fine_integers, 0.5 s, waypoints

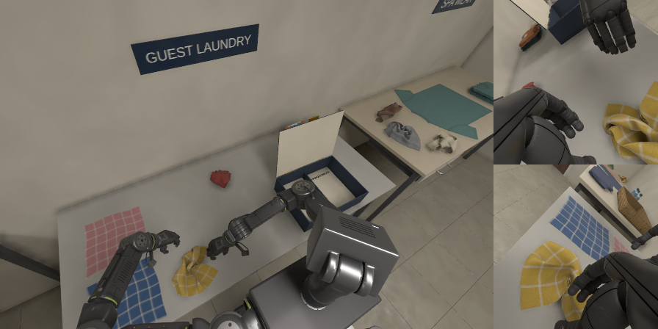R 354 129 139, 2 -3 -100, 14 99 -2, 30, tips 13 18 105, 17 61 106, 3 61 105, -11 62 102, -23 63 92. L 462 294 170, -5 3 -100, -30 95 5, 30, tips 12 -18 105, 17 -60 106, 3 -61 106, -11 -62 102, -23 -64 92. Base. Camera 51 213 1116, 54 -33 -77, -47 -88 5
35407,12905,13948,2175,31112,-388,3042,1275,1786,10465,1731,6073,10573,302,6103,10500,-1081,6200,10177,-2303,6325,9153,46154,29440,17000,4729,-30619,-615,2977,1228,-1813,10466,1737,-6044,10556,327,-6055,10562,-1062,-6180,10238,-2325,-6357,9172,0,0,0

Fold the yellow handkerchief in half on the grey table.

33430,17125,6702,1066,31004,620,3121,1282,1710,10486,1728,6089,10575,305,6118,10505,-1084,6189,10175,-2297,6314,9153,45719,20154,8543,3392,-30927,74,3019,1228,-1731,10489,1735,-6069,10560,330,-6070,10572,-1064,-6173,10239,-2319,-6345,9172,1,-1,-1
